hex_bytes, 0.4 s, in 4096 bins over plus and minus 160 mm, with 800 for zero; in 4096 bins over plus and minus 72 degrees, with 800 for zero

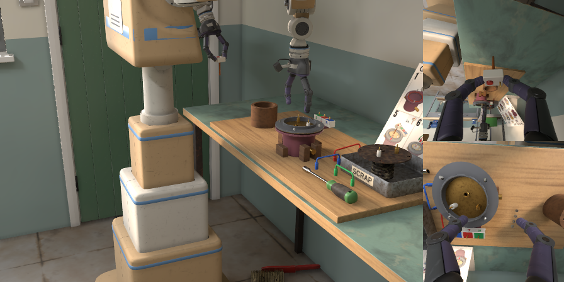R 262 438 1556, 0 100 -1, -38 1 93, 90, tips 0 -56 146, 0 51 147. L 25 373 2021, 29 88 -38, 80 0 60, 31, tips 0 24 146, 0 -23 146. Base. Camera 591, 0 34 94, 100 1 0

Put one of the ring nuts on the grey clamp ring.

7029D084480480780F72E8008817F68007BE7BC8048007FE800800800E00800800800800800800800800800
